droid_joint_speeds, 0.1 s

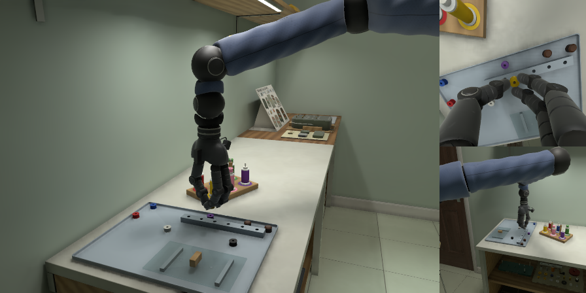R joints 105 56 -121 102 -70 3 -25, 739 -451 80, 2 -1 -100, -93 36 -2, 6, tips 0 -16 176, 15 17 178, -15 8 177. Torso joints 702. Base. Camera 408 299 450, 36 -90 -26, -93 -37 -1

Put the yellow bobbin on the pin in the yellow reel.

[0.24, 0.07, -0.12, -0.30, -0.11, 0.22, -0.38, 1.00, 0.000, 0.000, 0.000, 0.000, 0.000, 0.000, 0.000, 0.000, 0.000, -0.017, 0.000, 0.000, 0.00]
